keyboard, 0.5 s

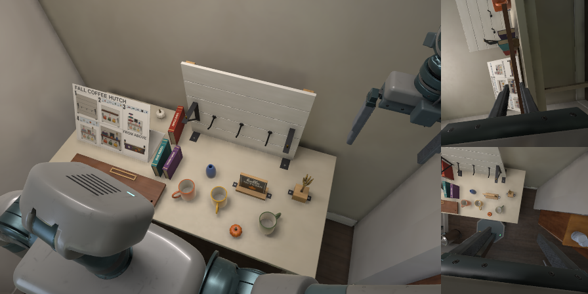R 332 492 329, 0 100 0, 93 0 -36, 128. L -580 1161 475, 36 -1 93, -2 100 2, 29. Base. Camera 1200, -2 83 56, 100 2 0

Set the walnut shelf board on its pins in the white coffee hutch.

L> d6 f2 w17 k1
